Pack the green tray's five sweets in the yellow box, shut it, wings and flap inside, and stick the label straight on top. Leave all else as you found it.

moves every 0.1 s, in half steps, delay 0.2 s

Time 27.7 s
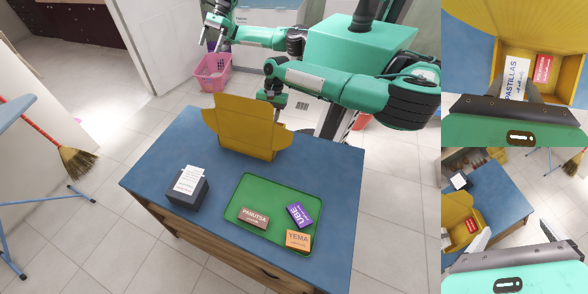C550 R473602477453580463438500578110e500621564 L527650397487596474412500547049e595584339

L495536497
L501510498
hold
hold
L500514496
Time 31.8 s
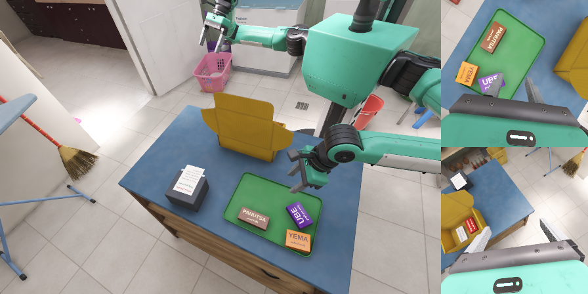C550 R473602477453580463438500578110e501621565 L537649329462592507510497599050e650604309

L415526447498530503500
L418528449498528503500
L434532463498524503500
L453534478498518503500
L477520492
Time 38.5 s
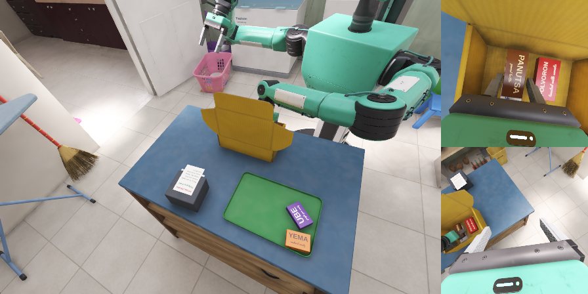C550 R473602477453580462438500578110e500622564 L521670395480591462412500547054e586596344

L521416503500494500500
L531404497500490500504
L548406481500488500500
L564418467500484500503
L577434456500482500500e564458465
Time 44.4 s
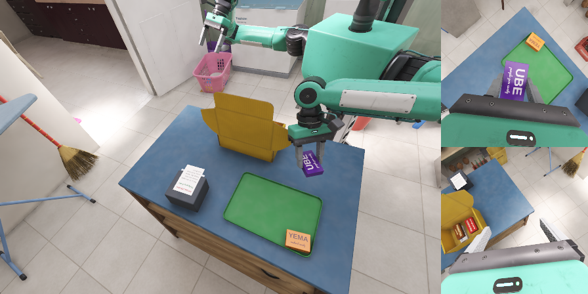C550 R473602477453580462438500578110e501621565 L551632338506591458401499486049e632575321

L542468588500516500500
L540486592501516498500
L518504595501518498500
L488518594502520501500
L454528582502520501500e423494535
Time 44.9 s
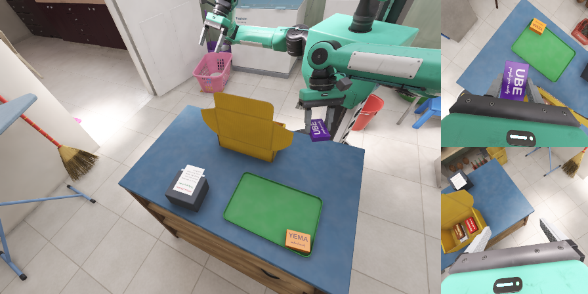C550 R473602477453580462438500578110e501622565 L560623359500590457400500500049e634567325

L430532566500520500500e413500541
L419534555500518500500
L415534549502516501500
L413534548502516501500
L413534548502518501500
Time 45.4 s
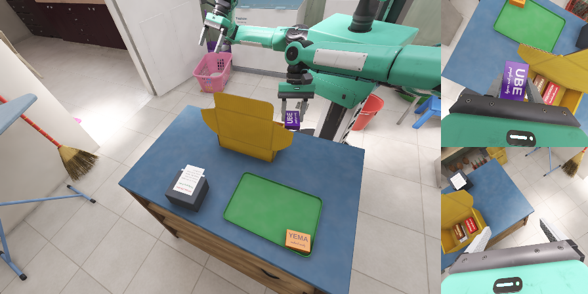C550 R473602477453580463438500578110e501621565 L544631382492591458402501520049e613566336

L412532547501518503500
L412532547499516502500
L412534547499516502500
L416542542501516503500
L427558532501516503500
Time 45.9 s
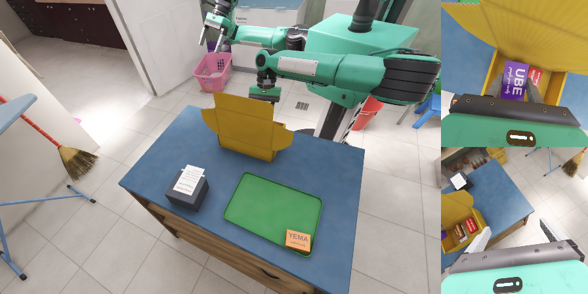C550 R473602477453580463438500578110e500621564 L520641395486591460406501535049e592573348

L440570521501514503500
L463570509500510500500e469542519
L482558499500506500500e482532508
L495530497501504503500e493518501
L502508497
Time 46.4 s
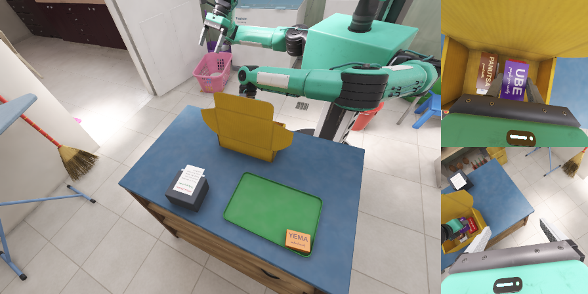C550 R473602477453580462438500578110e500621564 L503658402481591462411501546049e579584359

L504498497
hold
L501502498
L498518495
L497532494
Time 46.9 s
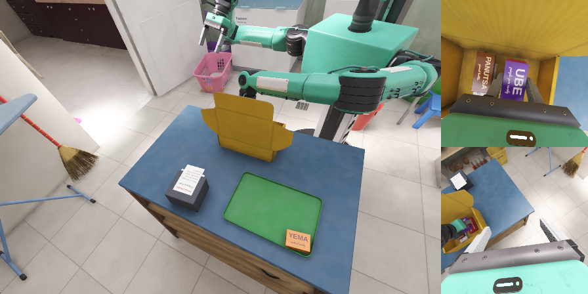C550 R473602477453580462438500578110e500621564 L503661402480591463412500547049e578586358

L498534495
L501526498500500500510
L503512499
L503502499
hold
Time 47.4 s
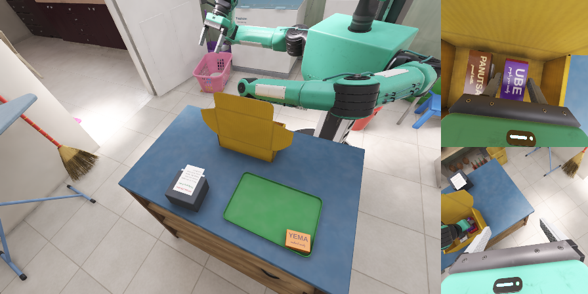C550 R473602477453580462438500578110e500621564 L502669401480591463412500547059e577591358

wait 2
L504470505500502500500
L507440508500504500500
L514414508500508500500
L523402504500512500500
L543408492500518500500
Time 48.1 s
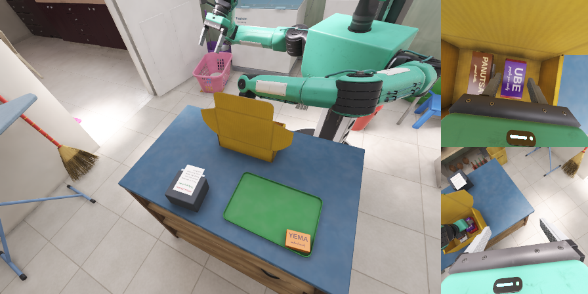C550 R473602477453580462438500578110e500621564 L502663402480591463413500549059e578588358

L563426478500524500503
L580454464500528500500
L590480454500530500500
L593494449500530500500e589494424
L593500449500530500504e594500427
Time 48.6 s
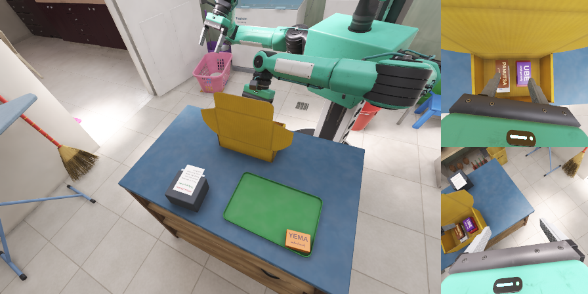C550 R473602477453580462437500578110e500621564 L513642399474591467422500562062e592576347

L595500450498530499500
L595500450498530499500
L596502448501530498500
L594502447501532498503e625528442
L590500445500532500500e633532451
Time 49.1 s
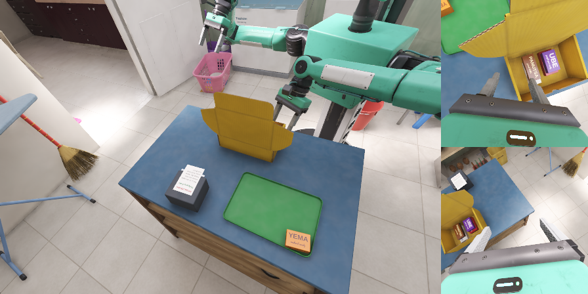C550 R473602477453580462437500578110e501622565 L541641384464590477446500584066e620577326

L583500441500532500500e637542460
L566500432499534497500
L541500422499536497500
L508500413500536500500
L479502408500532500500
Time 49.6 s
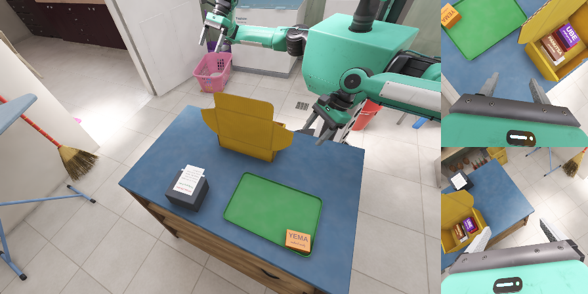C550 R473602477453580462437500578110e501621565 L563641367459591490475500597069e657587312

L463506406498528499500e516526495
L459512406498524499500e500520496
L461518407499520502500e493520496
L463522406499518502500e487520495
L466526405498516499500e478520494
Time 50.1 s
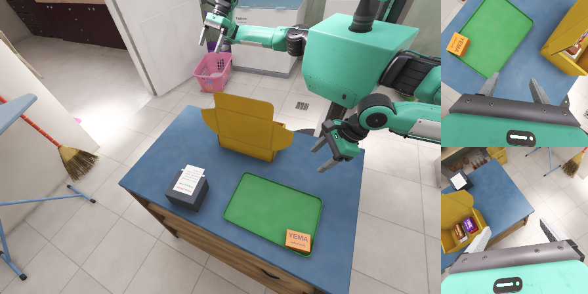C550 R473602477453580462438500578110e501621565 L558643342458591502504500600069e669597310

L465530407499514502500e475518495
L465532407499512502500
L468532406498512499500
L467530408497512501500
L468530411499512502500
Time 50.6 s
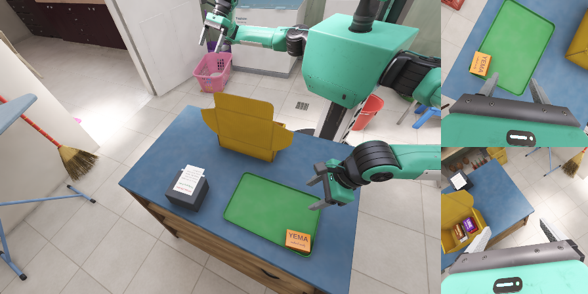C550 R473602477453580463438500578110e501622565 L548651315459591509519499598069e664603309

L472526423500510500500
L479520440499508502500
L488510468
hold
L502496501498500499500
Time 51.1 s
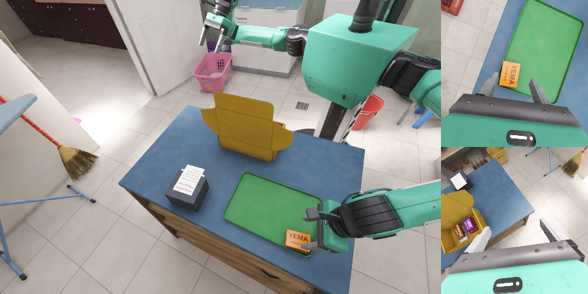C550 R473602477453580463438500578110e501622565 L540659294460591513528499596069e653609308

hold
hold
hold
hold
hold
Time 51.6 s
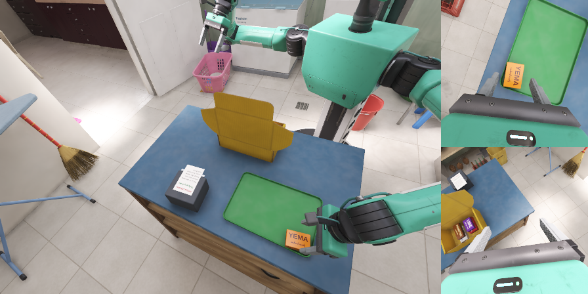C550 R473602477453580463438500578110e501621565 L539660291460591513530500595069e651609308

L499498502
hold
L502498501
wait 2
L499524502500500500497
L495550502500500500496
L492558502500500500496
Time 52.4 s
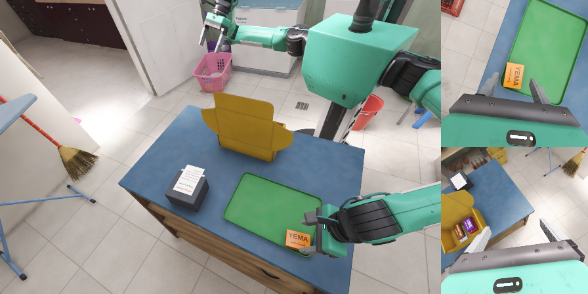C550 R473602477453580462438500578110e501621565 L539660291460591512530500596069e651609308

L491550504500500500496e486518501
L495528504499500502496e488506500
L499508502499500502496
L503498499500500500496
L502498501500500500496
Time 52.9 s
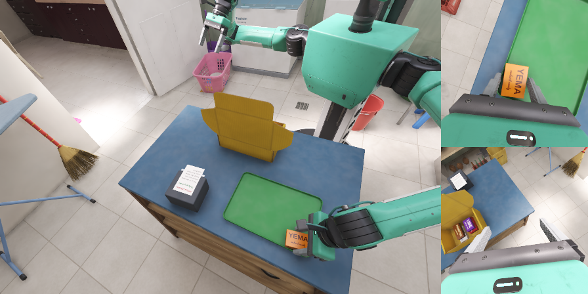C550 R473602477453580463438500578110e501621565 L536673292460591512530500595057e649613308

L502500501500500500496
L502500501500500500496
L502498501500500500496
hold
L506482501500498500496
L513452505500496500500
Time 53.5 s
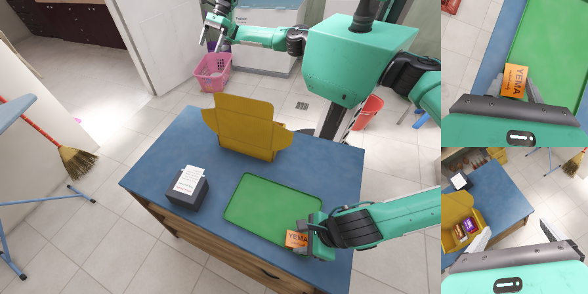C550 R473602477453580462438500578110e501622565 L536673292460591513530500595050e649613308

L523430520500490500500
L529422542500482500500
L534432563500478500500
L535448581502476501500
L534462590502474501500
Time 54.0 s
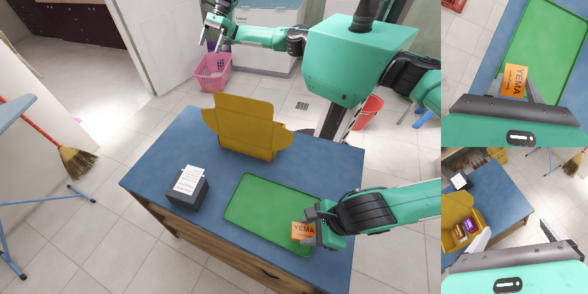C550 R473602477453580462438500578110e501622565 L541660296459591509522500598049e655608308

L535468593500474500500e529472505
L535470593501474498500e522470506
L535468593503472499500e513474505
L536470591502472501500e506476506
L538474592500472500500e497476505
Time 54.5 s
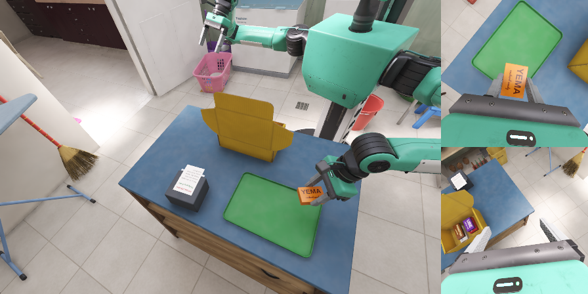C550 R473602477453580462438500578110e501621565 L550649320458591498497500600049e666600310

L539478593501472498500e490472506
L540482592501474498500e483470506
L541488594500472500500e474468506
L538494595502470501500e458464509
L519500593503468499500
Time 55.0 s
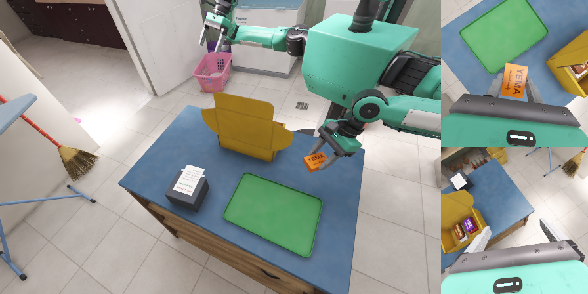C550 R473602477453580463438500578110e501622565 L559643344459591488473500596049e666592311

L487504589501466498500
L455508580500466500500
L430508566502468501500e362464542
L420508556502472501500e369472550
L415508549502472501500e377484555
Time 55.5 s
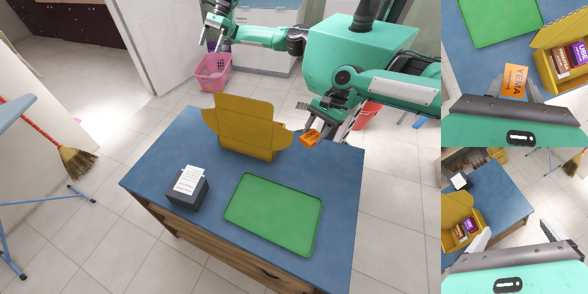C550 R473602477453580463438500578110e501621565 L562642369465591477445500584049e642581316

L414508546502472501500e387492558
L413508548500474500500
L414512546499474502500
L415518544499474502500
L431530532501476503500
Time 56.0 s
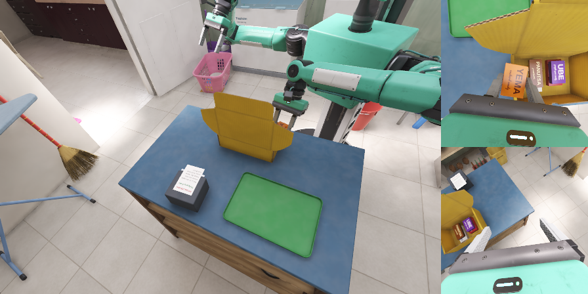C550 R473602477453580463438500578110e501621565 L536646385474591468422500563049e608576333

L457544515501482503500
L480542503502490501500
L495520497
hold
hold
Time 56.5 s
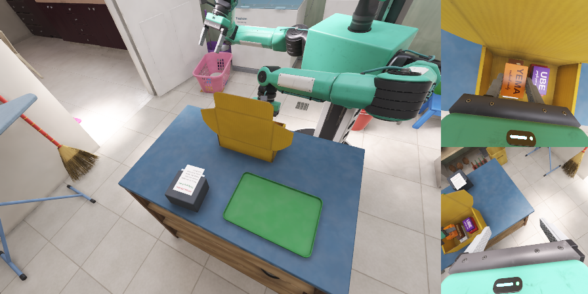C550 R473602477453580463438500578110e500621564 L520655393481591463412500547049e590582345

hold
hold
hold
L504498497
hold
hold
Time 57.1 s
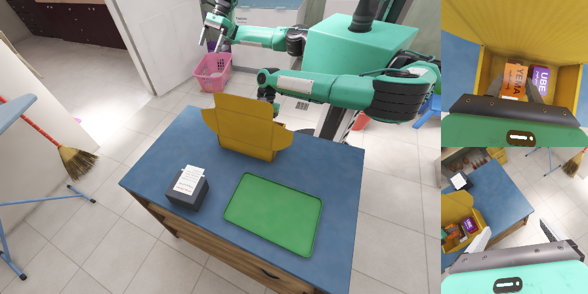C550 R473602477453580462438500578110e500621565 L520656393480591463412500547049e590582345

hold
L501514498
L499530497
L498534499
L500530500500500500510
L501516498
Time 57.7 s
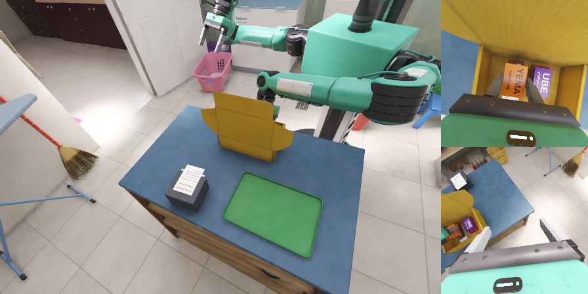C550 R473602477453580462438500578110e500621565 L520659392480591463412500547049e589584344

hold
hold
hold
hold
R495502484502490501496e497500494 L505470503499506502500e507478504
R489506466505478503491e491498488 L508440507499512502500
